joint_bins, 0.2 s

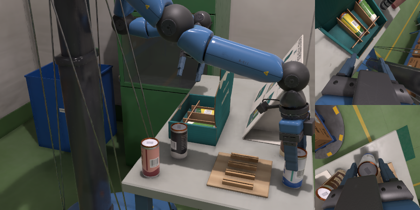R joints 3 41 36 -2 -67 13, 684 -253 931, 17 -4 -98, -26 -96 0, 64. L joints 7 -22 121 35 -104 -56, 289 115 990, -5 -57 -82, -82 -45 36, 66. Torso joints 845. Base. Camera 626 -1092 1447, -33 85 -42, 94 35 -2

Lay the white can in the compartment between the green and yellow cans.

128 128 128 128 128 126 123 128 128 128 128 128 128 179 128 128 128 128
